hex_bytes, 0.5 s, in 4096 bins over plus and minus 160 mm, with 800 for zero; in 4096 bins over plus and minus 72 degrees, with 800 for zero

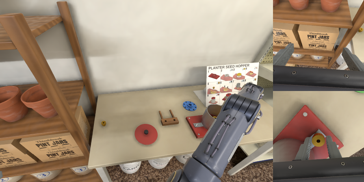R 595 628 491, 0 100 0, 86 0 -51, 34. L -459 411 102, -17 57 80, 98 4 18, 110. Base. Camera 1548, 0 64 77, 100 0 0

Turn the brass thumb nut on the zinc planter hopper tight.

7FB8027F7800800642A327FE7FB800800800800000800800800
